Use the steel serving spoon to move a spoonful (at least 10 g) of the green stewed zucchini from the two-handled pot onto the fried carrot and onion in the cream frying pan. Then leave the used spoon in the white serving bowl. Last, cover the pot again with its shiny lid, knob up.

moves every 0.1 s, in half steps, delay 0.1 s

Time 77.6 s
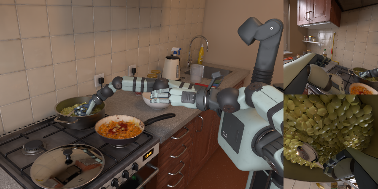C522 R415635528401510507506590457000t511531605i519541605m505544606r491537547e528597527 L521572424457547577590530532080t513510603i518411604m503411605r489410602e592563334

R510498524504494501500
R513496522506494501500
R511496520508494501500
R508492513510498500500
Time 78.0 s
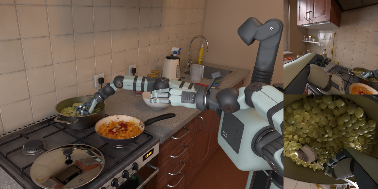C522 R417635532401510504508592461000t511532605i520541605m505544606r491537547e529597529 L521572424457547577590530532080t513510603i518411604m503411605r489410602e592563334

R503486509514502500500
R498480498518506501500
R497476491522508501500
R498472486526508502500
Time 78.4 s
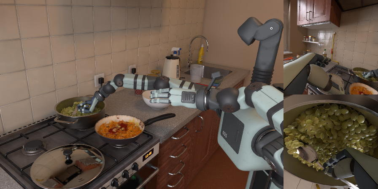C522 R416633534401509506507596472000t512532605i520542605m505543606r491537547e528594528 L521572424457547577590530532080t513510603i518411604m503411605r489410602e592563334

R500474484530508501500
R503472478532506501500
R506472475533504499500
R508470475533502499500
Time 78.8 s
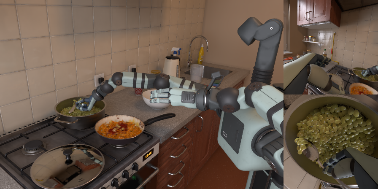C522 R416628531401507512506599490000t512532605i521542606m504542606r491537547e528591525 L521572424457547577590530532080t513510603i518411604m503411605r489410602e592563334

R510468473533502499500
R510468471532502501500
R510472471528500500500
R509480479522500499500
